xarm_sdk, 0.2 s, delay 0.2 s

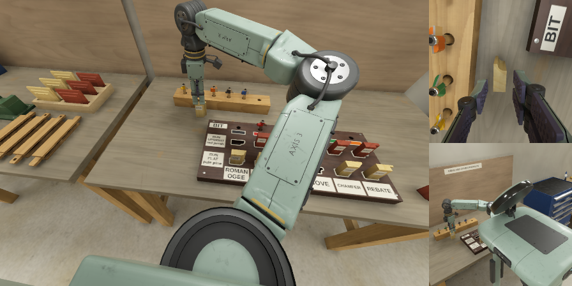R 739 149 102, 0 0 -100, -99 -16 0, 34. Base. Head 9 52. Camera 231 11 472, 61 9 -78, 15 -99 0
arm.set_servo_cartesian([739.4, 148.9, 101.8, 180.0, 0.0, -80.8])
arm.set_gripper_position(239)
base.move(0.0, 0.0, 0.0)
head.move(8.6, 51.6)

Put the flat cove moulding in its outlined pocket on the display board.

arm.set_servo_cartesian([740.8, 148.1, 81.1, 180.6, 0.0, -82.7])
base.move(0.2, -0.2, 0.0)
